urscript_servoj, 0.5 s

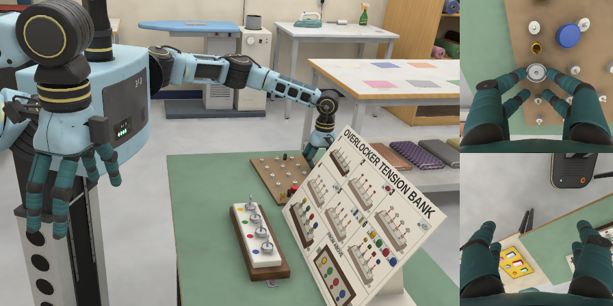R joints 47 128 -19 124 -49 102 106, 260 -397 348, 0 0 -100, 0 100 0, 112, tips 19 -66 131, 19 66 131, -19 66 131, -19 -66 131. L joints 77 55 -90 58 -90 77 -151, 545 460 31, 0 0 -100, -89 -45 0, 24, tips 18 20 131, 19 -20 131, -19 -17 130, -19 17 130. Torso joints 730. Base. Camera 578 -807 660, -23 87 -44, 96 28 5
servoj([0.8231, 2.2378, -0.3253, 2.1556, -0.8571, 1.7769, 1.8483]) # right
rq_move(0) # right
set_thumb([0.019, -0.066, 0.131]) # right
set_index([0.019, 0.066, 0.131]) # right
set_middle([-0.019, 0.066, 0.131]) # right
set_ring([-0.019, -0.066, 0.131]) # right
servoj([1.3492, 0.9640, -1.5713, 1.0052, -1.5785, 1.3442, -2.6320]) # left
rq_move(200) # left
set_thumb([0.018, 0.020, 0.131]) # left
set_index([0.019, -0.020, 0.131]) # left
set_middle([-0.019, -0.017, 0.130]) # left
set_ring([-0.019, 0.017, 0.130]) # left
set_torso([0.730])
set_base([0.000, 0.000, 0.0000])

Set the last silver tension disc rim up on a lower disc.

servoj([0.8240, 2.2381, -0.3259, 2.1559, -0.8569, 1.7770, 1.8481]) # right
servoj([1.3925, 1.0151, -1.5634, 1.1162, -1.5910, 1.3951, -2.5718]) # left
rq_move(234) # left
set_thumb([0.018, 0.018, 0.130]) # left
set_index([0.019, -0.016, 0.130]) # left
set_middle([-0.019, -0.018, 0.130]) # left
set_ring([-0.019, 0.016, 0.130]) # left
